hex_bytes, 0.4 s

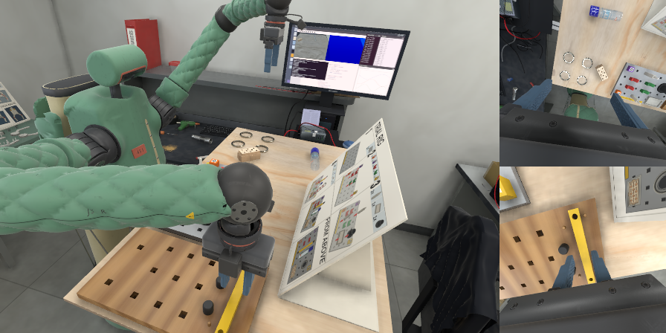R 3 440 311, 0 100 1, 94 1 -33, 32. L 86 180 985, 0 100 0, -27 0 -96, 110. Base. Camera 1581, 3 52 85, 100 -6 0

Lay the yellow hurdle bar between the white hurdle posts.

7E9808850800800800B567FF7F9800800800800000800800800
